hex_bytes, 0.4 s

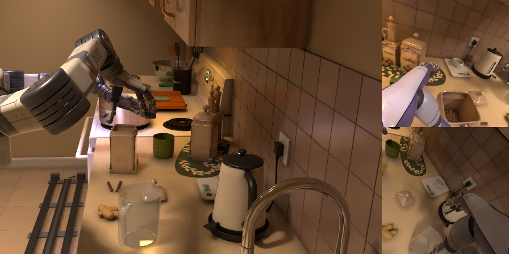R -154 363 1227, 0 100 0, 80 0 61, 96, tips 15 -12 123, 21 106 124, 4 106 125, -13 107 122, -28 104 102. L -230 509 1715, 17 56 -81, -98 6 -17, 96, tips 15 33 110, 21 -126 110, 4 -127 112, -13 -128 107, -30 -122 88. Base. Camera 704, 1 30 95, 100 -4 0

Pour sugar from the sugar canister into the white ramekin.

80080080080080080000080080080080080080080080080080080080080080080069F8478277B99778D3000800800800800800800800800800800800800800800800800800800
